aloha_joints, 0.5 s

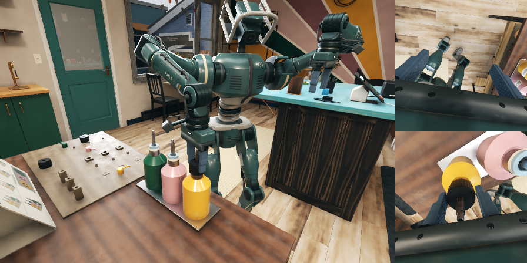R joints -58 131 39 89 113 -67 -83, 500 -350 994, 1 0 -100, -95 -32 -1, 50. L joints 128 38 -101 103 -59 96 -88, 401 142 1194, 0 0 -100, 47 -88 0, 110. Torso joints 434. Base. Camera 984 -482 1307, -89 25 -38, 26 97 2
[2.227, 0.656, -1.766, 1.803, -1.022, 1.668, -1.532, 1.00, -1.005, 2.287, 0.688, 1.546, 1.971, -1.168, -1.447, 0.46, 0.434, 0.000, 0.000, 0.000]

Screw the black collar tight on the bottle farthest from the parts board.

[2.227, 0.656, -1.766, 1.804, -1.022, 1.668, -1.531, 1.00, -1.026, 2.271, 0.722, 1.544, 1.948, -1.184, -1.754, 0.52, 0.434, 0.000, 0.000, 0.000]
